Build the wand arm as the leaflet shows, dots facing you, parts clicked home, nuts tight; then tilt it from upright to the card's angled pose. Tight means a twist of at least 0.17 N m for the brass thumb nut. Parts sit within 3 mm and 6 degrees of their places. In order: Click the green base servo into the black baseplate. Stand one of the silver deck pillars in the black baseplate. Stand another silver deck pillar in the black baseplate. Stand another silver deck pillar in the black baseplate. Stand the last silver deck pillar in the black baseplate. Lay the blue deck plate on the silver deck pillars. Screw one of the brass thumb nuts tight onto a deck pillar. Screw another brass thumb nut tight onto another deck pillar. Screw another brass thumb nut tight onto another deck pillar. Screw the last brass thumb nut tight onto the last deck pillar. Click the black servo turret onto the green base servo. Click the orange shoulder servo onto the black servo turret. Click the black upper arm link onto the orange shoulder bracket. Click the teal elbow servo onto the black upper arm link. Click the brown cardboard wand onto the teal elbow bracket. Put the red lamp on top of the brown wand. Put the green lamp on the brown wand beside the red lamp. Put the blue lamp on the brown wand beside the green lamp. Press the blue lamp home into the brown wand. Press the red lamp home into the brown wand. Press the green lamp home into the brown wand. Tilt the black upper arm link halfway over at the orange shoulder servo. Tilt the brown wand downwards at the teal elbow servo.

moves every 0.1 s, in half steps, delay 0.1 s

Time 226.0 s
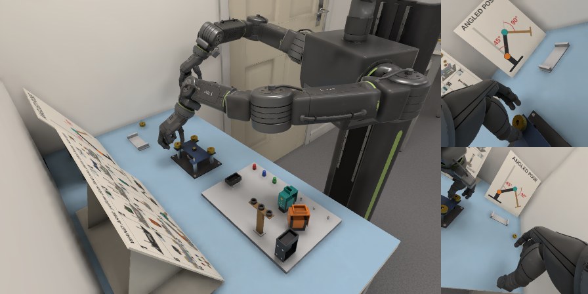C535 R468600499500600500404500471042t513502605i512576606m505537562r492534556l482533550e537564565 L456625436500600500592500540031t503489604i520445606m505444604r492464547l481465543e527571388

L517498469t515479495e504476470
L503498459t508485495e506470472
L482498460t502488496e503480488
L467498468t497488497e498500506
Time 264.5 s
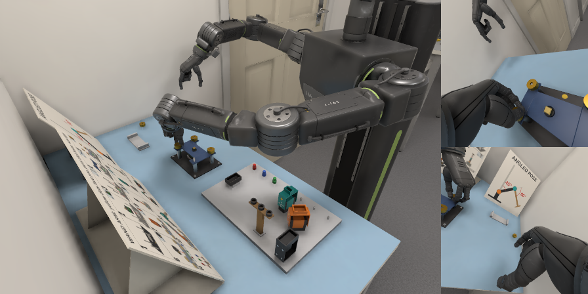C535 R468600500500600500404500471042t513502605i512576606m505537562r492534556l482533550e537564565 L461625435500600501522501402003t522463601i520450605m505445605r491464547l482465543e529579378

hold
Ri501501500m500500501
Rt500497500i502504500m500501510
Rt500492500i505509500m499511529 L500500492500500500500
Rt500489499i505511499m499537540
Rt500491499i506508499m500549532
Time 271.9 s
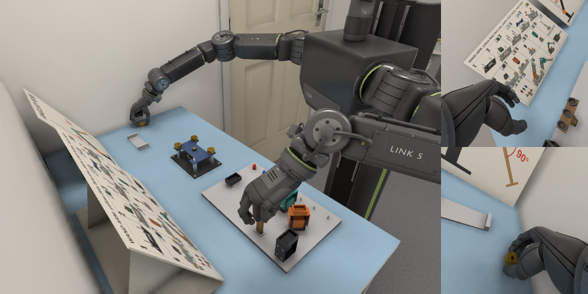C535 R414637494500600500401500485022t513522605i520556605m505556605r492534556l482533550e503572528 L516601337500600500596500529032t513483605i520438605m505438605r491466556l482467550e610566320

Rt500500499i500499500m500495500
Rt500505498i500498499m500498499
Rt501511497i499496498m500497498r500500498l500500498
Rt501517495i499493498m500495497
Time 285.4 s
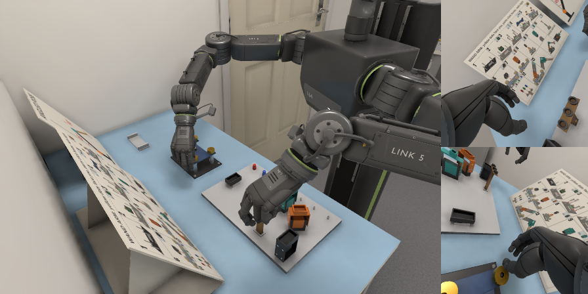C535 R472625410501600500489500401014t518531603i520557606m506557606r492534555l482532550e497566502 L516601337500600500596500529032t513483605i520438605m505438605r491466556l482467550e610565320

R518500540t492492502
R532500528t495486503
R540502507t500482505
R541502489t506482504
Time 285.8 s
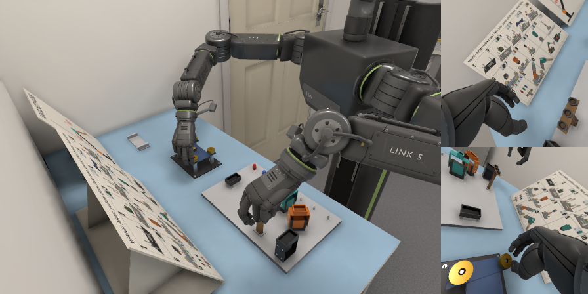C535 R473625415500600500489500401013t502531601i520557606m506557606r492534555l482532550e497566508 L516601337500600500596500529032t513483605i520438605m505438605r491466556l482467550e610565320

R529502471t511488503
R509500459t513497502
R484500460t510503501
R466500472t506508500
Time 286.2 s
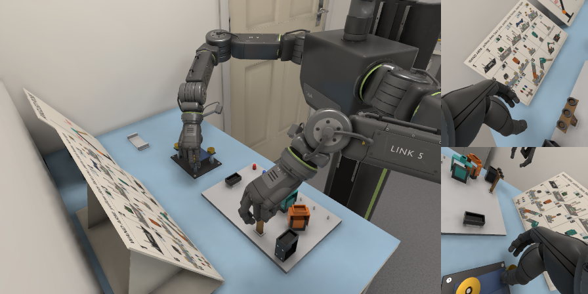C535 R477625411500600500489500401036t513508606i520557606m506557606r492534555l482532550e497565505 L516601337500600500596500529032t513483605i520438605m505438605r491466556l482467550e610566320

R461500497t501513499e499508483
R463500521t497514499
R477500539t492512499
R491500547t487508499
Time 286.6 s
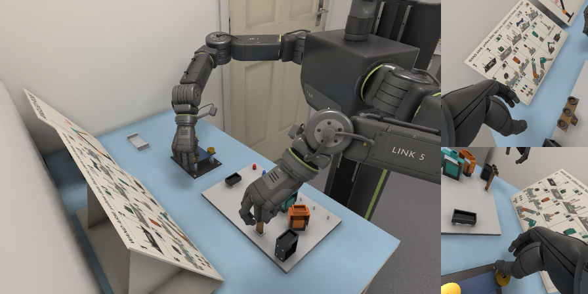C535 R473625410501600500489501401023t531521604i520557606m506557606r492534555l482532550e497567502 L517601337500600500596500529032t513483605i520438605m505438605r491466556l482467550e610565320

R507500541t483502500
R520498531t481495502
R528498512t480488504
R527498493t480484504
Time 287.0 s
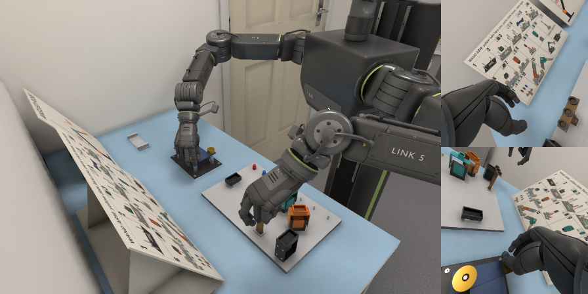C535 R475625415500600500489500401011t526533601i520557606m506557606r492534555l482532550e497566507 L516601337500600500596500529032t513483605i520438605m505438605r491466556l482467550e610565320

R516500473t479487502
R503500461t481491500
R481500464
R463500475t486503498
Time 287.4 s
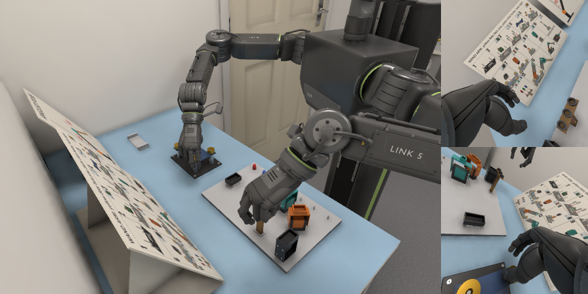C535 R478625411501600500489500401032t511512605i520557606m506557606r492534555l482532550e497565505 L516601337500600500596500529032t513483605i520438605m505438605r491466556l482467550e610565320

R455500498t487510497e499510483
R455500521t484517497e500504506
R469500535t480522496e503500528
R484500541t476526495
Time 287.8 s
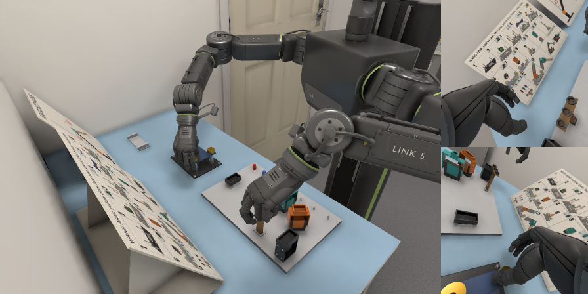C535 R473625411501600501488501401043t519502605i520557606m506557606r492534555l482532550e497567502 L517601337500600500596500529032t513483605i520438605m505438605r491466556l482467550e610566320

R512500532t488527494
R533498522t507504501
R540494505t513495504 L507496504500500500500
R536498489
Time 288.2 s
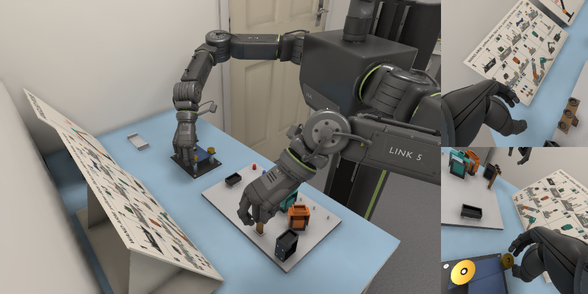C535 R474625415500600500489500401017t500527601i520557606m506557606r492534555l482532550e497566508 L516601337500600500596500529032t513483605i520438605m505438605r491466556l482467550e610566320

R527500485t513497502
Rt514503501
Rt511507500
Rt506507499
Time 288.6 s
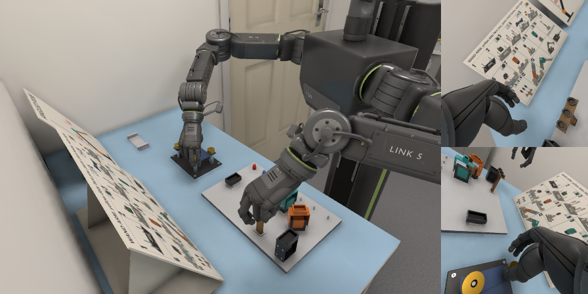C535 R478625414500600500490500401026t514518605i520557606m506557606r492534555l482532550e497565507 L516601337500600500596500529032t513483605i520438605m505438605r491466556l482467550e610566320

R502500501t501504499
Rt496501500
R506498502t495499500
R512498501
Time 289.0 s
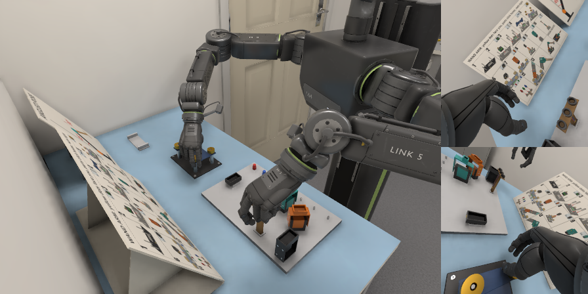C535 R478625413500600500489500401022t515523605i520557606m506557606r492534555l482532550e497565507 L516601337500600500596500529032t513483605i520438605m505438605r491466556l482467550e610566320

R512498510
R505498520
R492498527
R481498530
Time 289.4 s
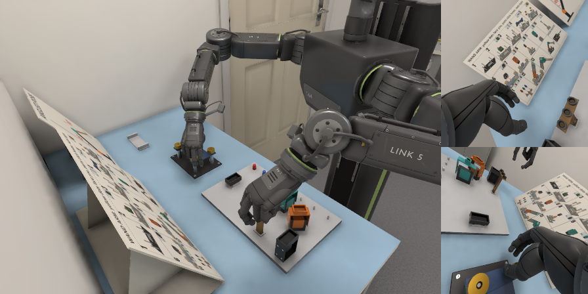C535 R479625415500600500489500401023t513522605i520557606m506557606r492534555l482532550e497565508 L516601337500600500596500529032t513483605i520438605m505438605r491466556l482467550e610566320

R478500521
R479498509
R485498500
Rm499498499
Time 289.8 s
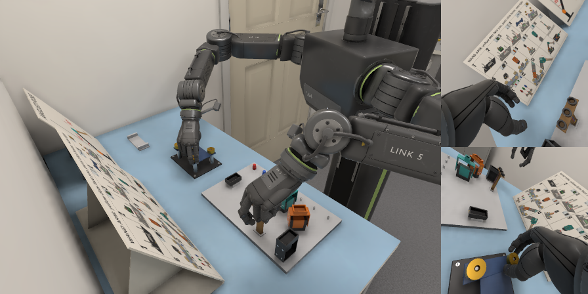C535 R476625417500600500490500401023t513522605i520557606m506558606r492534555l482532550e498566510 L516601337500600500596500529032t513483605i520438605m505438605r491466556l482467550e610566320

hold
R502498501
R502498501
hold
Rt500503500i500496500m500497500
R502498501t500505500i500495500m500495500
R502498501500502500500t500501500i500499500m501500500
